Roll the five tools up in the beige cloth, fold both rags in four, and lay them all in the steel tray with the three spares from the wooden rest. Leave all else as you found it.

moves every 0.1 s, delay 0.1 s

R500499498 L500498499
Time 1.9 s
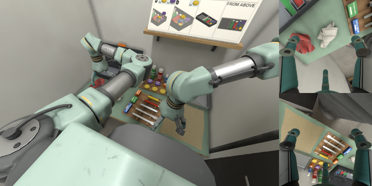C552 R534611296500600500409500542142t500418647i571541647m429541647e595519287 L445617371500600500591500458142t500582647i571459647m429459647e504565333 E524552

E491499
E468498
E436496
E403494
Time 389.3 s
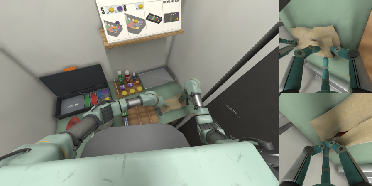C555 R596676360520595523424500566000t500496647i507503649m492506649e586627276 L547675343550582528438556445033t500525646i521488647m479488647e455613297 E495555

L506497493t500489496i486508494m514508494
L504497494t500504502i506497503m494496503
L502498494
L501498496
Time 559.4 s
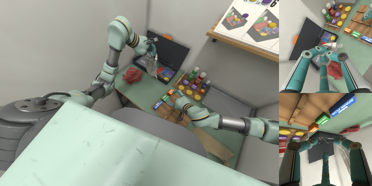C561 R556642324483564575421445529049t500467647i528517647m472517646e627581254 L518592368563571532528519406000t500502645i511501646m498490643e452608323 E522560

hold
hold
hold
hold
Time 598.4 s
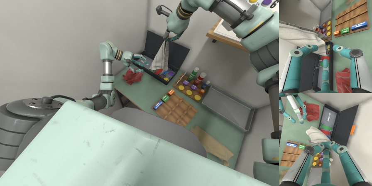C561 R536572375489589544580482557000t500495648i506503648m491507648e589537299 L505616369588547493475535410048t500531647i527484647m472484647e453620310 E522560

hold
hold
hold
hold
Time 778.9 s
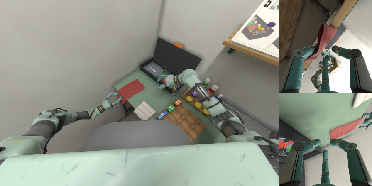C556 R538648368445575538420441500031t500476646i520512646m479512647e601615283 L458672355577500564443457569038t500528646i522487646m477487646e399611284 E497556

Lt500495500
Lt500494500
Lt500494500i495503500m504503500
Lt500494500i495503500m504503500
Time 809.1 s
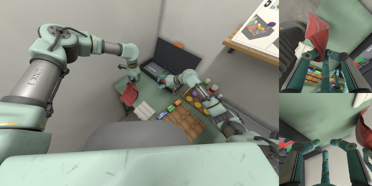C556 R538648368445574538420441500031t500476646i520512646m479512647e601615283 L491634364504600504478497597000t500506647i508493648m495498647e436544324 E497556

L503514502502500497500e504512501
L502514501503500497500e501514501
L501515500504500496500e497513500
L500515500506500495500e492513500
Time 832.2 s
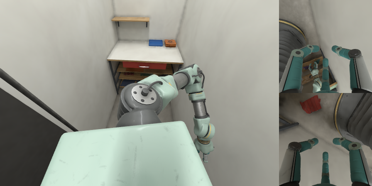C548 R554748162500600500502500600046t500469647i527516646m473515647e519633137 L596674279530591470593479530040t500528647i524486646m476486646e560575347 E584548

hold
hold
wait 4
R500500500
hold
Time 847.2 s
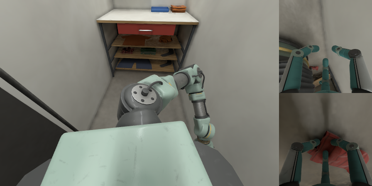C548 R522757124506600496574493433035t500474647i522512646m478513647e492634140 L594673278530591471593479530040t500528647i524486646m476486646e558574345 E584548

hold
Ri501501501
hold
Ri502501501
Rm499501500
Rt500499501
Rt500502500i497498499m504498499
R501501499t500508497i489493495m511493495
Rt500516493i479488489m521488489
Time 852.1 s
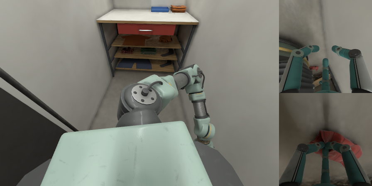C548 R524750123506600496574493433001t500489644i506503642m494503642e485631137 L594673278530591471593479530040t500528647i524486646m476486646e558574345 E584548

hold
R500498500
R500495500 L499495500
R500491500e499493500 L499491500e501492500
R500486500e500487500 L500485500e501486500
R500480500e502481501 L500480500e501480499
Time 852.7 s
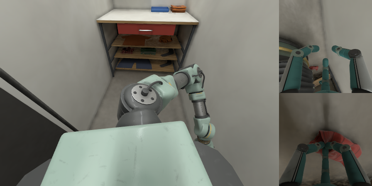C548 R524749123506600496574493433001t500489644i506503642m494503642e484631137 L594672278530591471593479530040t500528647i524486646m476486646e558573345 E584548

R500475500e501476501 L500475500e501476499
R500470500e498472500 L500470500e500472500
R500465500e494470498 L500465500e500468501
R500467500e495470498 L500466500e500469501
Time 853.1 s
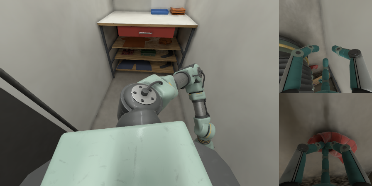C547 R528747124506600496574493433001t500489644i506503642m494503642e489629138 L598670279530591471593479530040t500528647i524486646m476486646e562571346 E584548

R500469500e497472499 L499469500e501471500
R499471500e499473500 L499471500e501472500
R500473500e501473500 L499473500e501473499
R500472500e501473500 L499472499e500473499
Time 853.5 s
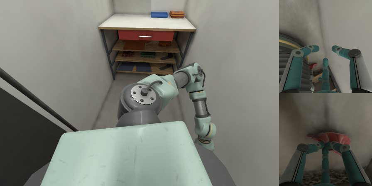C549 R530750125506600495574493433001t500489644i506503642m494503642e489631139 L602673279530591470593479530040t500528647i524486646m476486646e566573347 E584548

R500473500e502473501 L499473499e500474499
R500471500e501472500 L499471500e500473499
R500470501e500472500 L500470500e500471500
R500471501e501472500 L500470500e501471500
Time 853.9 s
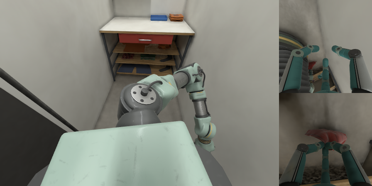C548 R524752127506600496574493433001t500489644i506503642m494503642e483634141 L594675282530591471593479530040t500528647i524486646m476486646e558576350 E584548

R499472500e502473500 L500472500e501472499
R500472500e501472500 L499471500e501472499
R500472500e501473500 L499472500e500473499
R500471500e500473500 L499471500e500472500
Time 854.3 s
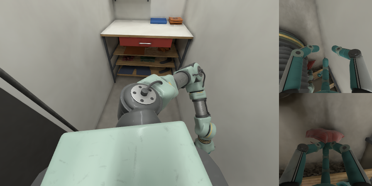C549 R527753125506600496575493434000t500489644i506503642m496504642e487634138 L596676280531591471593479531040t500528647i524486646m476486646e559576348 E584548

R499472500e501473501 L499472500e500473499
R500472500e501472501 L499472500e500473499
R500472500e501473501 L500472500e500473499
R500472500e501473500 L500472500e501473499
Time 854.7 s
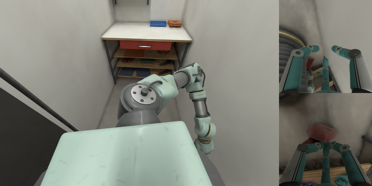C548 R532745123506600496574493433000t500489644i506503642m496504642e491628136 L602668278530591471593479530040t500528647i524486646m476486646e566569345 E584548

R499471500e500473500 L500471500e501472500
R499471500e500472499 L499470500e501472500
R500471500e500472500 L499471500e501472500
R500472500e501473500 L499471500e501473499
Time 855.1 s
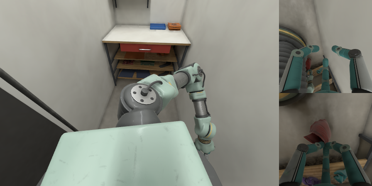C548 R528748124506600496574493433000t500489644i506503642m496504642e487631138 L599671279530591470593479530040t500528647i524486646m476486646e563573347 E584548

R500473500e502474501 L499473500e501474499
R500474500e502474501 L499473500e501474499
R500475500e504475501 L499475500e501476499
R499479500e507476502 L499479500e500479498
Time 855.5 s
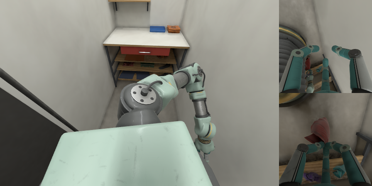C548 R532748126506600496575493434000t500489644i506503642m496504642e491630139 L601671282531591471593479531040t500528647i524486646m476486646e564572349 E584548

R499484500e506482502 L500484500e500484498
R500490500e504489501 L500490500e501490498
R500494500e501496500
Re500499500
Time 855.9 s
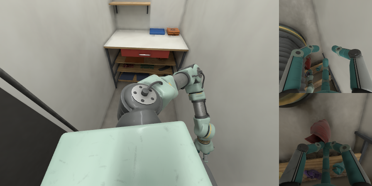C547 R531750124506600496574493433000t500489644i506503642m496504642e492631139 L601673280530591471593479531040t500528647i524486646m476486646e564574347 E584548

L499497500
hold
hold
R500499500
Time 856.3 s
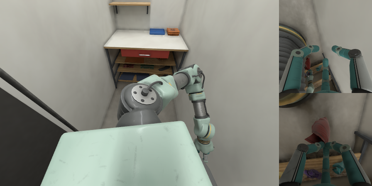C548 R527751126506600496574493434000t500489644i506503642m496504642e489633140 L597675281530591471593479531040t500528647i524486646m476486646e560575348 E584548

hold
hold
hold
hold
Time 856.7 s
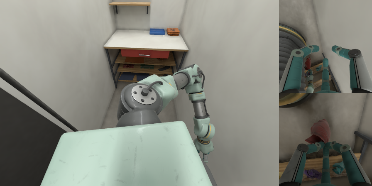C548 R528751126506600496574493434000t500489644i506503642m496504642e489633140 L597675281530591471593479531040t500528647i524486646m476486646e560575348 E584548

hold
hold
hold
hold
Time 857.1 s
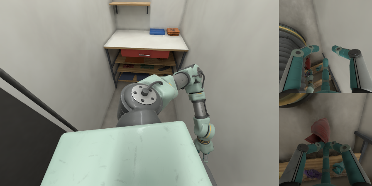C548 R528751126506600496574493434000t500489644i506503642m496504642e489633140 L597675281530591471593479531040t500528647i524486646m476486646e560575348 E584548

hold
hold
hold
hold
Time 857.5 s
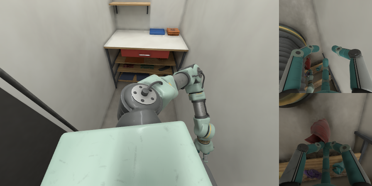C548 R528751126506600496574493434000t500489644i506503642m496504642e489633140 L597674281530591471593479531040t500528647i524486646m476486646e560575348 E584548

hold
hold
hold
hold
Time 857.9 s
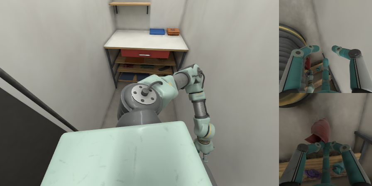C548 R528751126506600496574493434000t500489644i506503642m496504642e489633140 L597674281530591471593479531040t500528647i524486646m476486646e560575348 E584548

hold
hold
hold
hold
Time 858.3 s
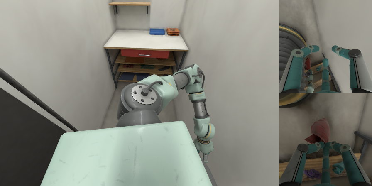C548 R528751126506600496574493434000t500489644i506503642m496504642e489633140 L597674281530591471593479531040t500528647i524486646m476486646e560575348 E584548

hold
hold
hold
hold
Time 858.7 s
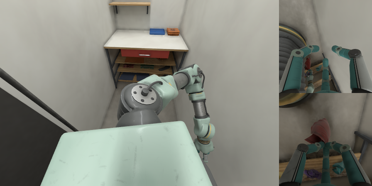C548 R528751126506600496574493434000t500489644i506503642m496504642e489633140 L597674281530591471593479531040t500528647i524486646m476486646e560575348 E584548

hold
hold
hold
R508497510501500500500
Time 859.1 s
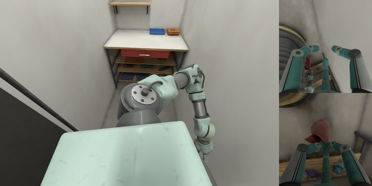C548 R528751126506600496574493434000t500489644i506503642m496504642e489633140 L597674281530591471593479531040t500528647i524486646m476486646e560575348 E584548

R516496521502500499500
R524495529503500499500
R525495531504500499500
R526495531504500499500
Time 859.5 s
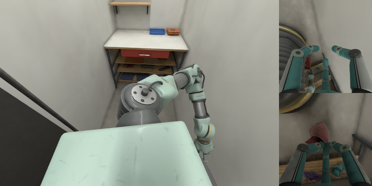C548 R533750132506600498574494434000t500489644i506503642m496504642e489634142 L597674281530591471593479531040t500528647i524486646m476486646e560575348 E584548

R526495532504500498500
R526495532504500498500
R526495532504500498500
R526495533504500499500
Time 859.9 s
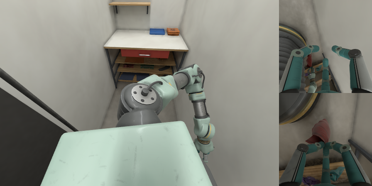C548 R541749143508600502574496433000t500489644i506503642m496504642e491636146 L597674281530591471593479531040t500528647i524486646m476486646e560575348 E584548

R527495532504500499500
R526495532504500499500
R525495530504500499500
R518496522503500499500
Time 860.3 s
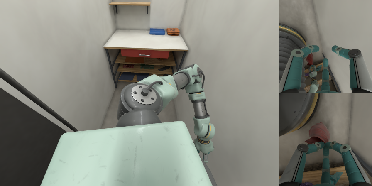C548 R550748153509599507574498433000t500489644i506503642m496504642e495638150 L597674281530591471593479531040t500528647i524486646m476486646e560575348 E584548

hold
hold
hold
hold
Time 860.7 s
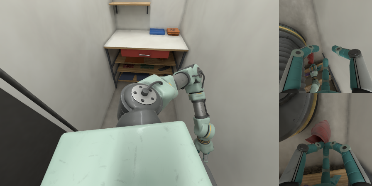C548 R553747158510599509574499433000t500489644i506503642m496504642e498639153 L597674281530591471593479531040t500528647i524486646m476486646e560575348 E584548

hold
hold
hold
hold
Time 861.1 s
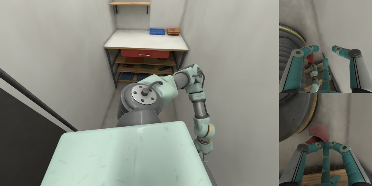C548 R554747158510599509574499433000t500489644i506503642m496504642e498639153 L597674281530591471593479531040t500528647i524486646m476486646e560575348 E584548

R499497500 L500497500
R499493500e500494498 L500492500e501494499
R499486500e501487498 L499486500e501487499
R500479499e502479499 L499478500e500480499
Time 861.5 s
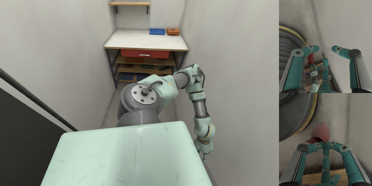C548 R553746158510599509574499433000t500489644i506503642m496504642e497639153 L597674281530591471593479531040t500528647i524486646m476486646e560575348 E584548

R500473500e500474499 L499472499e501474500
R500467500e497472498 L499466499e501469500
R499467500e497472499 L499467499e501470500
R499469500e499472500 L499470500e501471500
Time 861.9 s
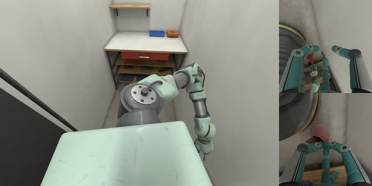C548 R553745152510599509574499433000t500489644i506503642m496504642e495638147 L597672275530591471593479531040t500528647i524486646m476486646e560573343 E584548

R500472500e501472501 L499472500e501473499
R500472500e501473501 L499472500e501472499
R500471500e501473500 L499471499e501472499
R500471500e500473500 L499471499e501472499
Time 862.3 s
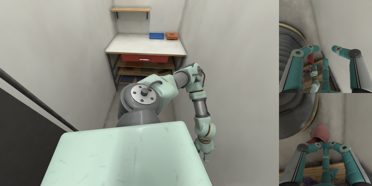C548 R551745157510599509574499433000t500489644i506503642m496504642e493640151 L594672280530591471593479531040t500528647i524486646m476486646e558575348 E584548

R499472500e501473500 L499472499e501473499
R500473500e502473500 L499472500e501473499
R500473500e502473500 L499473500e501474499
R500473500e502473501 L499473500e501474499
